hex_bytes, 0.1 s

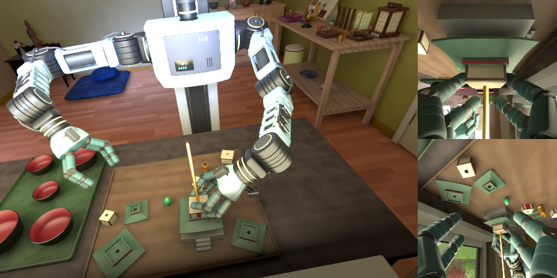R -318 398 401, 56 78 -27, 44 0 90, 71, tips 18 -43 131, 19 43 131, -19 42 131, -19 -42 131. L -61 463 337, -78 63 -7, 8 0 -100, 45, tips 18 28 131, 19 -33 131, -19 -17 129, -19 18 129. Base. Camera 567, -5 62 79, 100 8 0

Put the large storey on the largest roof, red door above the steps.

8008008008008008005E78008008008008008008008008008008008008037FF803800800800BAF7FF80E8008007E68008008008008008157FF800800800
